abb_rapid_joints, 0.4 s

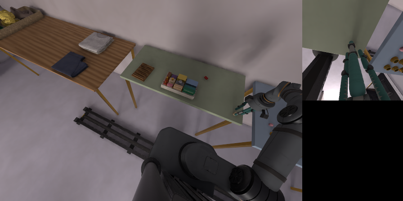R joints 95 -80 62 57 -20 72 -94, 522 -281 47, 0 0 -100, 86 -51 0, 39. Torso joints 760. Base. Camera -3 196 754, 42 20 -89, 43 -90 0
MoveAbsJ [94.5,-79.9,61.6,57.0,-20.1,72.3,-94.0], vmax, fine, tool0;
g_MoveTo 39.1;
Set_torso [760.3];
Set_base [0.0,0.0,0.0];

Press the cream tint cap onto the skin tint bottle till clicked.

MoveAbsJ [94.5,-80.0,62.7,56.9,-19.8,71.1,-93.4], vmax, fine, tool0;
